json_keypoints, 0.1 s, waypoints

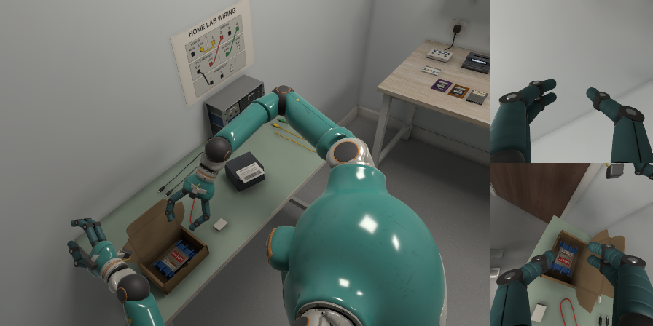R 466 -38 238, 35 59 -73, 90 2 44, 49, tips 0 -34 145, 12 33 146, -12 33 147. L 668 132 329, 93 -36 7, 28 60 -75, 45, tips 0 32 145, 12 -31 147, -12 -31 147. Base. Camera 12 481 1077, 30 -65 -70, -94 -32 -9
{"right": {"points": [424.1, -109.4, 325.0, 435.1, -38.9, 222.5, 497.2, -37.8, 253.4], "thumb": [0.0, -33.6, 145.0], "index": [11.5, 32.8, 146.3], "middle": [-11.5, 32.9, 146.7]}, "left": {"points": [555.9, 174.6, 320.6, 677.1, 151.6, 304.2, 658.6, 112.3, 352.9], "thumb": [0.0, 31.7, 145.3], "index": [11.5, -30.6, 146.5], "middle": [-11.5, -30.6, 146.5]}, "base": [0.0, 0.0, 0.000]}

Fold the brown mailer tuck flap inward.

{"right": {"points": [442.7, -127.9, 324.4, 456.1, -46.5, 230.7, 519.0, -54.4, 258.2], "thumb": [0.0, -33.9, 145.1], "index": [11.5, 33.2, 146.4], "middle": [-11.5, 33.2, 146.0]}, "left": {"points": [573.1, 172.9, 311.5, 682.5, 157.1, 254.3, 687.5, 123.8, 310.7], "thumb": [0.0, 31.4, 145.1], "index": [11.5, -30.7, 146.5], "middle": [-11.5, -30.7, 146.5]}, "base": [-0.2, 0.3, 0.000]}
